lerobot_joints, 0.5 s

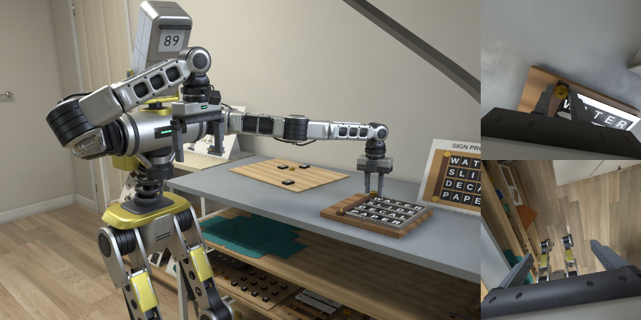R joints 109 33 -74 101 -68 112 -106, 385 -120 307, 0 0 -100, 0 -100 0, 110. L joints 86 18 97 42 -92 -83 39, 481 576 49, 0 1 -100, 99 17 0, 32. Torso joints 400. Base. Camera 1120 -726 519, -68 69 -24, 72 70 -4
{"right_j1.pos": 108.6, "right_j2.pos": 33.2, "right_j3.pos": -74.1, "right_j4.pos": 100.6, "right_j5.pos": -68.4, "right_j6.pos": 111.7, "right_j7.pos": -106.0, "right_grip.pos": 100, "left_j1.pos": 85.8, "left_j2.pos": 18.3, "left_j3.pos": 97.1, "left_j4.pos": 42.5, "left_j5.pos": -91.9, "left_j6.pos": -83.0, "left_j7.pos": 38.9, "left_grip.pos": 29, "t1.pos": 400.3, "forward.pos": 0.0, "left.pos": 0.0, "turn_left.pos": 0.0}

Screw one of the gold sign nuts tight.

{"right_j1.pos": 109.0, "right_j2.pos": 33.0, "right_j3.pos": -73.9, "right_j4.pos": 100.2, "right_j5.pos": -68.1, "right_j6.pos": 112.2, "right_j7.pos": -106.1, "right_grip.pos": 100, "left_j1.pos": 86.4, "left_j2.pos": 18.6, "left_j3.pos": 97.1, "left_j4.pos": 42.2, "left_j5.pos": -92.2, "left_j6.pos": -83.6, "left_j7.pos": 105.6, "left_grip.pos": 29, "t1.pos": 396.3, "forward.pos": -0.1, "left.pos": 0.0, "turn_left.pos": 0.0}
